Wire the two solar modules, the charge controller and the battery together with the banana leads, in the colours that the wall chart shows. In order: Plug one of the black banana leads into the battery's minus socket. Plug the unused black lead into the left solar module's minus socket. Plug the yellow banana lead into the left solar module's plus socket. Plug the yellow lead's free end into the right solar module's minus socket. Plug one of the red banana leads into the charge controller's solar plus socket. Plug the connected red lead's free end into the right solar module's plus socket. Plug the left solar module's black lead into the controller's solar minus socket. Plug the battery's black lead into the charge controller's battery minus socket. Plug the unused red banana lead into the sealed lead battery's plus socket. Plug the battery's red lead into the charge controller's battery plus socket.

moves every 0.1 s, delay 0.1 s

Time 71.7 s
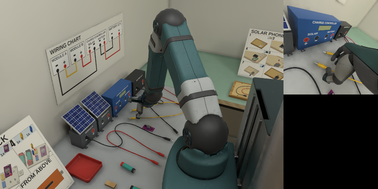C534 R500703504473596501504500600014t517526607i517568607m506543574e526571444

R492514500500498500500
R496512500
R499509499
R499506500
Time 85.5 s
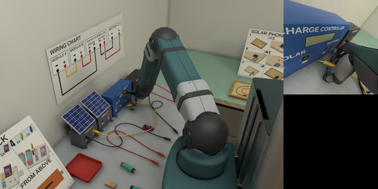C534 R493710532472596502505499600012t517528606i517566608m507544574e524588454

Rt500502500i500495500
Rt500502500i500495500
Rt500498500i500495500
Rt500496500i501495500
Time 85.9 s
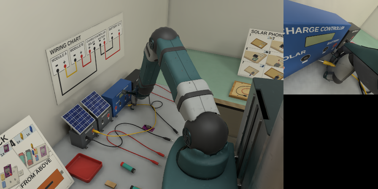C534 R493710532472596502505499600005t518532606i518560608m507544574e524588454

Ri501495500
Rt500498500i501495500
Rt500501500i500499500
Rt500505499i500498498m500500499
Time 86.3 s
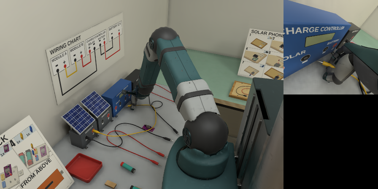C534 R493710532472596502505499600006t518528606i519554608m507544574e524588454

Rt500505500i500498500m499500500
Rt500505500
Rt500501499i500497499
Rt500504497i501494495m500500497
